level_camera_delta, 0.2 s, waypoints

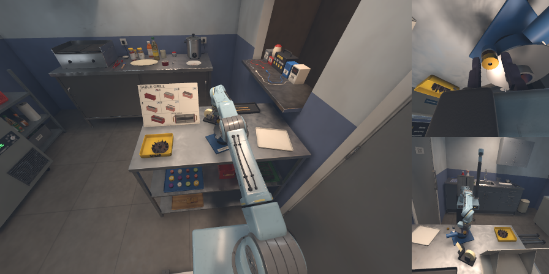R 70 600 776, 0 100 2, 94 1 -34, 34. Base. Head -6 44. Camera 1582, 0 70 72, 100 0 0

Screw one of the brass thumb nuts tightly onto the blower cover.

R499500493499448499500
